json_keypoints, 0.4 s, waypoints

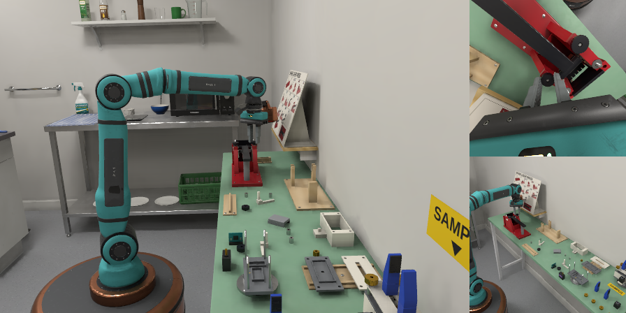R 570 305 145, 0 0 -100, -88 47 0, 25. Camera 761 -1204 490, -17 95 -26, 98 17 -3
{"arm": {"points": [570.0, 304.7, 265.0, 589.4, 294.2, 144.9, 549.8, 315.3, 145.1]}}

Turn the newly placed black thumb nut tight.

{"arm": {"points": [569.4, 304.9, 264.6, 569.9, 295.2, 144.6, 568.6, 315.1, 144.6]}}
